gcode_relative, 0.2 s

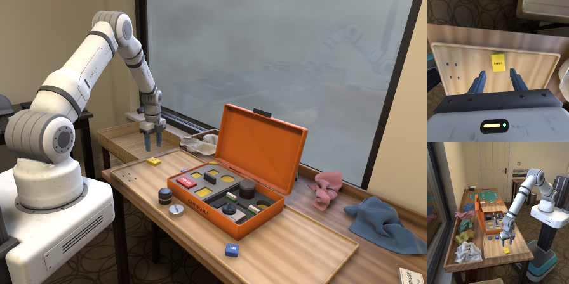R 641 75 92, 0 0 -100, 97 -25 0, 54. Camera -399 -601 645, 86 33 -39, 37 -93 5

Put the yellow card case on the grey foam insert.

G91 G1 X0.4 Y2.0 Z-18.5
